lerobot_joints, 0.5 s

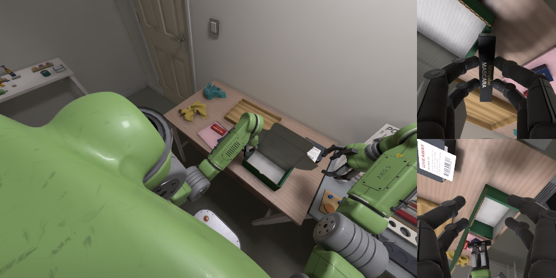R joints 3 12 68 42 122 162 -92, 583 -168 240, 6 21 -97, -91 -38 -14, 56, tips 18 -36 147, 18 36 146, -18 36 146, -18 -36 146. L joints -7 -20 61 77 133 129 82, 509 149 119, 25 -2 -97, -51 85 -15, 18, tips 18 16 147, 18 -17 146, -18 -17 146, -18 17 146. Torso joints 731. Base. Camera 87 47 766, 42 37 -83, 66 -75 0
{"right_j1.pos": 2.9, "right_j2.pos": 11.8, "right_j3.pos": 67.7, "right_j4.pos": 42.0, "right_j5.pos": 121.7, "right_j6.pos": 162.1, "right_j7.pos": -91.6, "right_grip.pos": 44, "right_thumb_x.pos": 18.4, "right_thumb_y.pos": -36.2, "right_thumb_z.pos": 146.7, "right_index_x.pos": 18.4, "right_index_y.pos": 35.9, "right_index_z.pos": 146.4, "right_middle_x.pos": -18.4, "right_middle_y.pos": 35.9, "right_middle_z.pos": 146.4, "right_ring_x.pos": -18.4, "right_ring_y.pos": -35.8, "right_ring_z.pos": 146.4, "left_j1.pos": -6.7, "left_j2.pos": -20.1, "left_j3.pos": 60.8, "left_j4.pos": 76.6, "left_j5.pos": 133.2, "left_j6.pos": 128.9, "left_j7.pos": 82.0, "left_grip.pos": 14, "left_thumb_x.pos": 18.4, "left_thumb_y.pos": 16.4, "left_thumb_z.pos": 146.6, "left_index_x.pos": 18.4, "left_index_y.pos": -17.1, "left_index_z.pos": 146.2, "left_middle_x.pos": -18.4, "left_middle_y.pos": -16.8, "left_middle_z.pos": 146.3, "left_ring_x.pos": -18.4, "left_ring_y.pos": 16.7, "left_ring_z.pos": 146.3, "t1.pos": 731.1, "forward.pos": 0.0, "left.pos": 0.0, "turn_left.pos": 0.0}

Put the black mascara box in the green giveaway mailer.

{"right_j1.pos": 2.9, "right_j2.pos": 11.9, "right_j3.pos": 66.9, "right_j4.pos": 42.9, "right_j5.pos": 121.1, "right_j6.pos": 162.8, "right_j7.pos": -92.3, "right_grip.pos": 45, "right_thumb_x.pos": 18.4, "right_thumb_y.pos": -36.1, "right_thumb_z.pos": 147.3, "right_index_x.pos": 18.4, "right_index_y.pos": 36.2, "right_index_z.pos": 146.4, "right_middle_x.pos": -18.4, "right_middle_y.pos": 36.2, "right_middle_z.pos": 146.4, "right_ring_x.pos": -18.4, "right_ring_y.pos": -36.2, "right_ring_z.pos": 146.4, "left_j1.pos": -19.5, "left_j2.pos": -7.8, "left_j3.pos": 59.1, "left_j4.pos": 62.0, "left_j5.pos": 131.6, "left_j6.pos": 131.0, "left_j7.pos": 72.7, "left_grip.pos": 2, "left_thumb_x.pos": 18.4, "left_thumb_y.pos": 11.9, "left_thumb_z.pos": 145.2, "left_index_x.pos": 18.4, "left_index_y.pos": -9.9, "left_index_z.pos": 144.2, "left_middle_x.pos": -18.4, "left_middle_y.pos": -10.6, "left_middle_z.pos": 144.1, "left_ring_x.pos": -18.4, "left_ring_y.pos": 10.4, "left_ring_z.pos": 144.1, "t1.pos": 732.1, "forward.pos": 0.0, "left.pos": -0.1, "turn_left.pos": 0.0}
